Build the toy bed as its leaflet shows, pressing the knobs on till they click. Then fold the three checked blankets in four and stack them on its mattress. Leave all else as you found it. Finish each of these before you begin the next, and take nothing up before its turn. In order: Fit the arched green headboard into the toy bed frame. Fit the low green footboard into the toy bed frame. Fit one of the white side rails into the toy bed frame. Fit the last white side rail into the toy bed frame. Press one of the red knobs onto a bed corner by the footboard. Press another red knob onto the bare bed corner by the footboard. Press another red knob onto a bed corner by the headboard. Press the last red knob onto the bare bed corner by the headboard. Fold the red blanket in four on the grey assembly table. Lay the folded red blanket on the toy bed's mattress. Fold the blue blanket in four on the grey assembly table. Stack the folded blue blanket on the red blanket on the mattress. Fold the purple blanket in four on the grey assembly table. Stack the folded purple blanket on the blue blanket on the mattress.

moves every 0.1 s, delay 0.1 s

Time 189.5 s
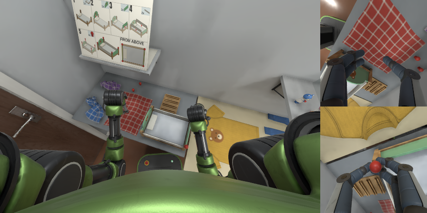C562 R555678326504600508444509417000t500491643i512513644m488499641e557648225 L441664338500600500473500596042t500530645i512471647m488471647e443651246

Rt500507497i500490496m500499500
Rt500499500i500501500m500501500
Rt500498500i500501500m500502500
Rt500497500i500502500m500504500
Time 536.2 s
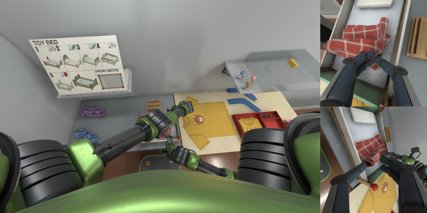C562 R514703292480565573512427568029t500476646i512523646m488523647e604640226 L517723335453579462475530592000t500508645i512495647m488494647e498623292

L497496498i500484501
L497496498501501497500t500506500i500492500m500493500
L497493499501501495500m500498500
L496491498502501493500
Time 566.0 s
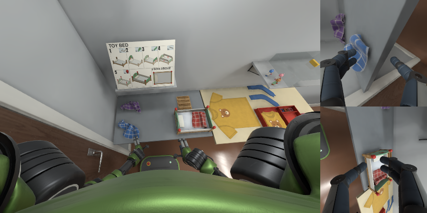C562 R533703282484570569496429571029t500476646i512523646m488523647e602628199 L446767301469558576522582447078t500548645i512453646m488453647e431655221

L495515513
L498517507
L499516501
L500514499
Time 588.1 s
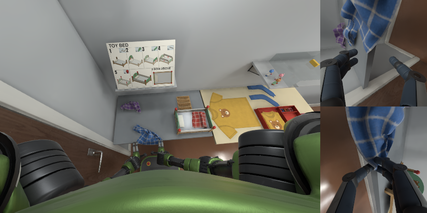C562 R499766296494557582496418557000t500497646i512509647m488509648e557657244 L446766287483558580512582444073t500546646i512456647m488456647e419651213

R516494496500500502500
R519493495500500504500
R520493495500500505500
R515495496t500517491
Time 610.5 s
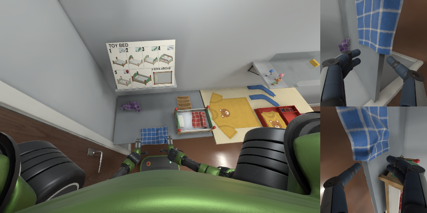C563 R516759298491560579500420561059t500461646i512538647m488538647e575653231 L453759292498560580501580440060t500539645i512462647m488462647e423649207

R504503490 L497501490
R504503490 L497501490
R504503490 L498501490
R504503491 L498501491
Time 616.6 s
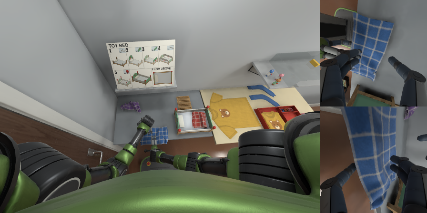C563 R483768301491558581500419558076t500453646i512546647m488546647e542656248 L475745323503598483480518596068t500543645i512458647m488458647e443657241

R500499505 L511512501500512499500
L507507501
hold
hold
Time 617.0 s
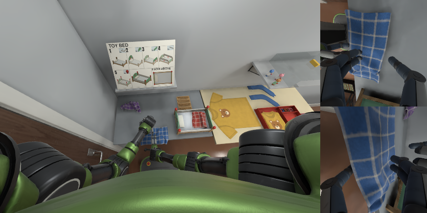C563 R483768302491557581500418558076t500453646i512546647m488546647e541656249 L478749323501598482492518598068t500543645i512458647m488458647e445657244

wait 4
L500499498
hold
hold
hold
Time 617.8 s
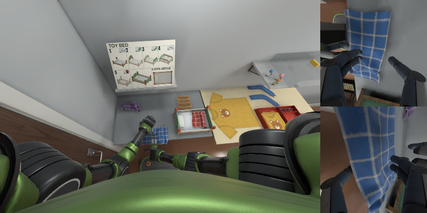C563 R483768302491557582500418557076t500453646i512546647m488546647e541656249 L478749323502598482493518598068t500543645i512458647m488458647e445657244

hold
R500498498t500508500i500492500m500492500
R500497497t500512500i500488500m500489500
R500495496t500512500i500488500m500489500
R500495495t500512500i500488500m500488500
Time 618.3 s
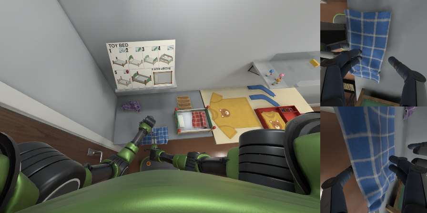C563 R483768302491557582500418557065t500458646i512541647m488541647e541656249 L478749323502598482493518598068t500543645i512458647m488458647e445657244

R500494494t500512500i500488500m500488500
R500494494t500502500i500499500m500498500
R500493494t500508498i500495499m500495499
R500492495t500508498i500496499m500495499
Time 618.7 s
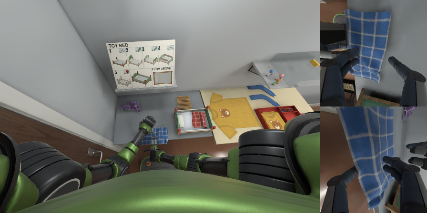C563 R483767301491557582500418558043t500468646i512528647m488529647e543657248 L478749323502598482493518598068t500543645i512458647m488458647e445657244

R501492495t500508498i500494499
R500492496t500506499i500495499m500495499
R501493496t500500501i500498500m500498500
R501494496t500502500i500498500m500497499
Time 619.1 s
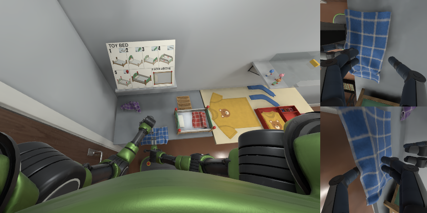C563 R483764299491557581500418558031t500476644i512524646m488525646e546657247 L478749323502598482493518598068t500543645i512458647m488458647e445657244

R500494496t500498502i500500501m500500501
R500495496t500504500i500497500m500497500
R500496496t500498501i500501501m500501501
R500496496
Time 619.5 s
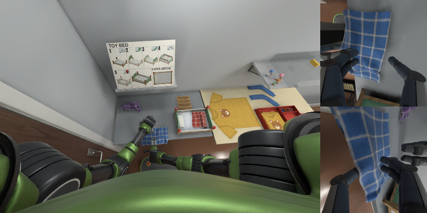C563 R483763299491557582500418557029t500477645i512523646m488523646e548657246 L478749323502598482493518598068t500543645i512458647m488458647e445657244

hold
R500497497
hold
hold
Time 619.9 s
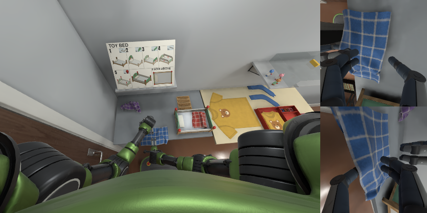C563 R483762298491557582500418557031t500475646i512524647m488523647e549657246 L478749323502598482493518598068t500543645i512458647m488458647e445657244

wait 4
R500499499
hold
hold
hold
R500500498t500505500i500494500m500495500 L501503499
R500501497 L501506499
R500502496t500505500m500495500 L501509499
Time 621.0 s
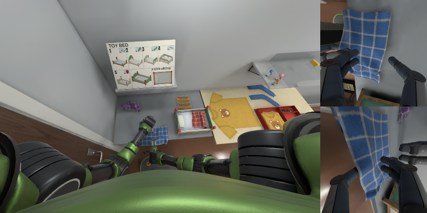C563 R483761297491557582500418557030t500476646i512523647m488523647e550657246 L478750323502598482493518598068t500543645i512458647m488458647e445657244

R500503496t500505500i500494500m500495500 L500510499
R500503496t500505500i500494500m500495500 L500512499
R500503497t500505500i500494500m500495500 L500512499
R501503497t500505500i500494500m500494500 L500512499
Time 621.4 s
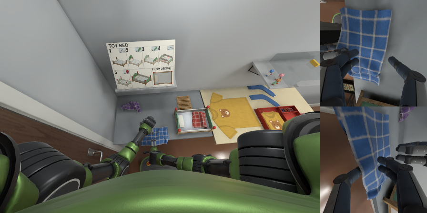C563 R483762297491557582500418557017t500482646i512516647m488517647e549657246 L478753323502598482493518598068t500543645i512458647m488458647e445657246

R501503497t500505500i500494500m500494500 L500512500
R500503496t500505500i500494500m500494500 L500511499
R500503496t500505500i500494500m500494500 L500511499
Rt500505500i500494500m500494500 L500509499
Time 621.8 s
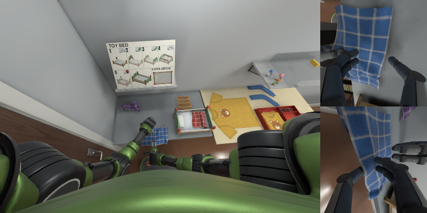C563 R483763296491557582500418557005t500488646i512509647m488510647e548657246 L478757323502598482493518598068t500543645i512458647m488458647e446656248

Rt500505500i500494500m500494500 L500507499
Rt500506500i500494500m500494500 L500506499
Rt500506499m500494499 L500506499
R500499499t500504498i500495498m500496498 L500506498
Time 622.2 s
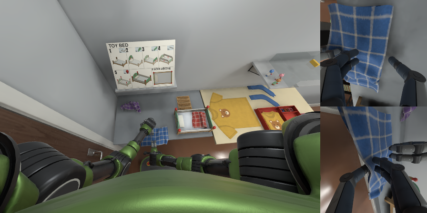C563 R483764295491557582500418557000t500491647i512505648m488506648e548657246 L478759323502598482493518598068t500543645i512458647m488458647e447656249

Rt500511495i500490495m500491496 L500506498
Rt500516492i500485493m500486494
Rt500520490i500483492m500483492 L501502499
hold
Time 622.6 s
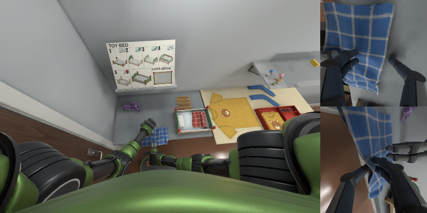C563 R483764295491557582500418557000t500492647i512504648m488505648e548657246 L478761323502598482493518598068t500543645i512458647m488458647e447656250

Rm500484492
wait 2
L500500499499501500500t500492500i500508500m500508500
L500500498t500488500i500512500m500512500
L500500498498500500500t500488500i500512500m500512500
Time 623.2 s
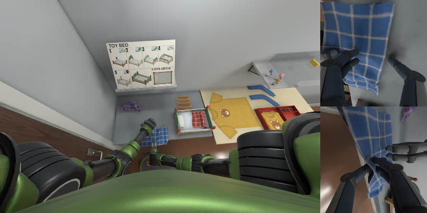C563 R483764295491557582500418557000t500492646i512504648m488505648e548657246 L478761323502598482493518598062t500540645i512461647m488461647e448656250

L500499498497500500500t500499500i500501500m500501500
L500499499497500500500t500495499i500504499m500504499
L500499499497500500500t500497500i500504500m500504500
Lt500495500
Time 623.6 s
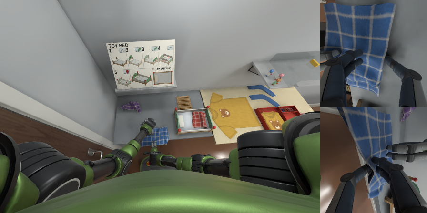C563 R483764295491557582500418557000t500492646i512504648m488505648e548657246 L478762323502598479493521598047t500532645i512468646m488469646e448656251

L501500499498500500500t500499500i500501500m500501500
L500500498497500500500t500493499i500505499m500505499
Lt500498500i500502500m500502500
L500500497497500500500t500495499i500505499m500505499
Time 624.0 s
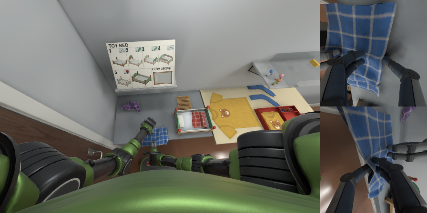C563 R483764295491557582500418557000t500492646i512504648m488505648e548657246 L478762322502597477493523597037t500527645i512473646m488473646e448656253

Lt500501501i500500501m500500501
L501500496498500500500
L501499495t500502501
L501500494m500499500
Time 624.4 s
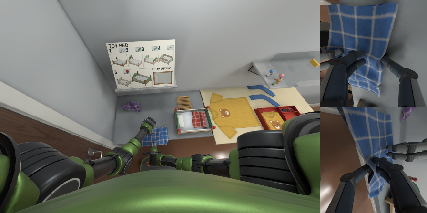C563 R483764295491557582500418557000t500492646i512504648m488505648e548657246 L478762322502597475493526596035t500526645i512474647m488474647e449655253

L500500493t500501500
L500500493t500501500
L500500492
L500501492
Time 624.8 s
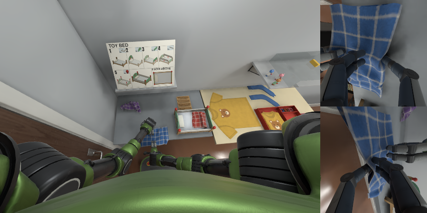C563 R483764295491557582500418557000t500492646i512504648m488505648e548657246 L478761320502597474493526596038t500528645i512474647m488474647e448656252

L500501492
hold
Lt500499500
L500501497
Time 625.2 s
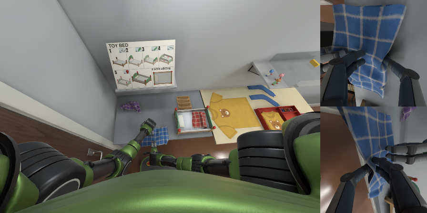C563 R483764295491557582500418557000t500492646i512504648m488505648e548657246 L479761319502597474493526596038t500529645i512474647m488473647e448656251

Lt500498500
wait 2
L500501499t500495500i500506500m500505500
L500501500t500495500
L500501502t500495500i500506500m500505500
L500501503t500495500i500506500m500505500
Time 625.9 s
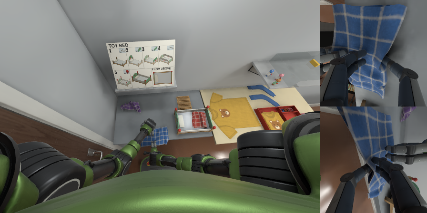C563 R483764295491557582500418557000t500492646i512504648m488505648e548657246 L479762319502597474493526596031t500525645i512477647m488476647e448656251

L500501503t500495500i500506500m500505500
L500500503t500495500i500506500m500505500
L500500503t500495500i500506500m500505500
L500500504t500495500i500506500m500505500
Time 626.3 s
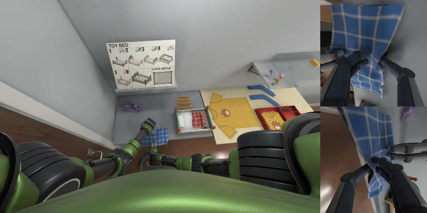C563 R483764295491557582500418557000t500492646i512504648m488505648e548657246 L478762320502597474493526596020t500520645i512484647m488482647e448656252

L500500504t500495500i500506500m500505500
L500501504t500495500i500506499m500505500
L500501504t500495500i500506499m500505500
L500500504t500495500i500506500m500505500
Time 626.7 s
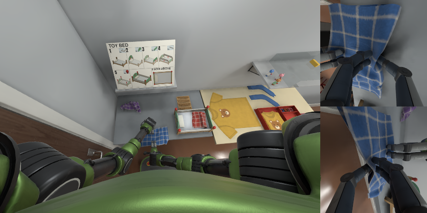C563 R483764295491557582500418557000t500492646i512504648m488505648e548657246 L478762321502596474493526596009t500514645i512490647m488487647e449655254

L500500504t500495500i500506500m500506500
Lt500495500i500506500m500506500
Lt500494500i500507499m500507499
L500500501t500493499m500509498
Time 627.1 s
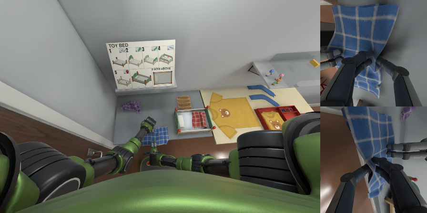C563 R483764295491557582500418557000t500493646i512504648m488505648e548657246 L478762322502596474493526596002t500510646i512493648m488490648e449655255

Lt500494498i500508497m500508497
Lt500488494i500514494m500513495
Lt500482490i500519491m500518492
Lt500481490i500519491m500519491
L500500500
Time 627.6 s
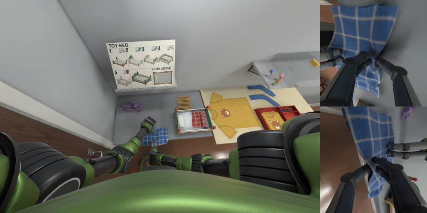C563 R483764296491557582500418557000t500493646i512504648m488505648e548657246 L478762323502596474493526596000t500508646i512494649m488491649e449655255

hold
Lm500518492
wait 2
R500497498 L500497500
R500495499 L500495500
R500491499 L500491500
R500488499 L500488501
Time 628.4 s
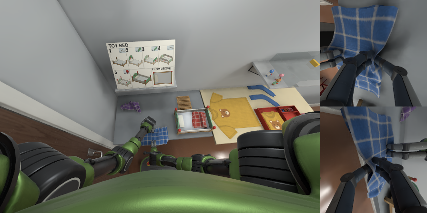C563 R483763296491557582500418557000t500493646i512504648m488505648e548657246 L478762322502596474493527596000t500507646i512494648m488491648e449655255

R499485499 L500485501
R499483499 L500483501
R499482500500500501500 L500482501501500499500
R499482500500499501500 L500482501
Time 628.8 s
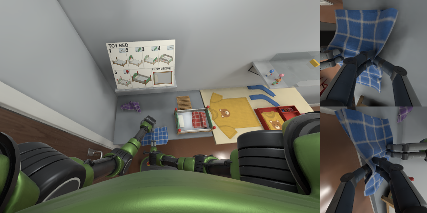C563 R483759296491557582500418557000t500493646i512504648m488505648e551657245 L478758323502596474493526596000t500506645i512495648m488494648e448656253

R499481500 L500482501
R499481500500499501500 L500482501500500499500
R499483499 L499483501
R499485499 L499485501
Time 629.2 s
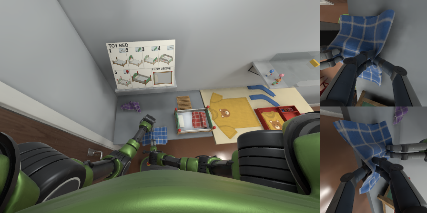C563 R482753296490557581500418558000t500493646i512504648m488505648e556657244 L478753323503597474493526596000t500506645i512495648m488494648e447656250

R499488499 L500487501
R500491499 L500490501
R500494499500499501500
hold
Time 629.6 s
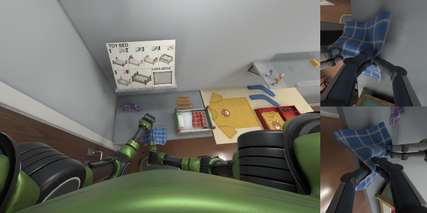C563 R482750296490557581500418558000t500493646i512504648m488505648e558657243 L478749323503596474493526596000t500506645i512495648m488494648e446656248

hold
R500499498500500500500
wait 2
R499495499 L500494500501500499500
R499490499 L500489500
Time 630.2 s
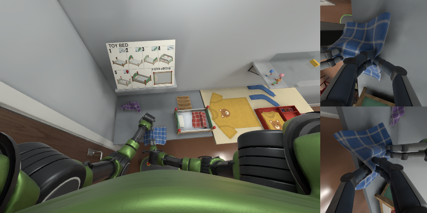C563 R482749296489558581500418558000t500493646i512504648m488505648e559657243 L478749323503596474493526596000t500506645i512495648m488494648e446656248

R499482499501499501500 L499481500
R499476499 L499475500500500499500
R498470500501498502500 L499469501500500498500
R498466500 L499465501
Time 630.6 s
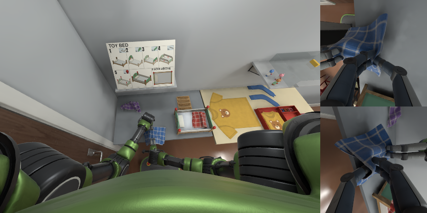C563 R482744296488557581501418557000t500493646i512504648m488505648e561656243 L478744323504596474494526596000t500506645i512495648m488494648e445657246

R498463500501498502500 L499463501500500498500
R498462500501498501500 L498462500500500498500
R497462500501497501500 L498461501500500497500
R497462500501497501500 L498461501
